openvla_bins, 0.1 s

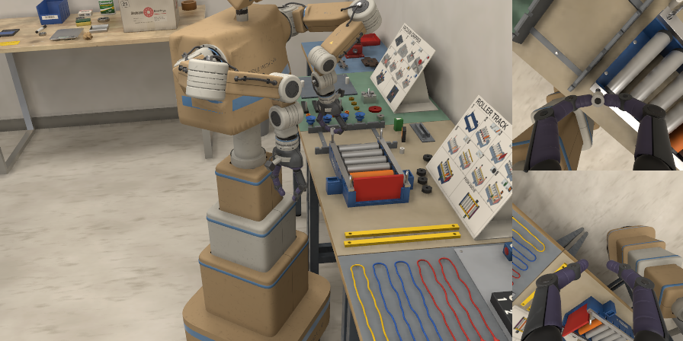R 88 63 1494, 6 86 50, -75 -30 59, 27, tips 0 -22 146, 0 21 147. L 275 -137 1970, 21 73 65, 75 31 -59, 11, tips 0 15 129, 0 -13 130. Base. Camera 995, -5 -86 -50

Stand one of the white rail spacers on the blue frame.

128 128 128 128 128 128 55 128 128 128 128 128 128 128 130 129 128 128 128 0 128 128 128 128 128 128 128 128 128
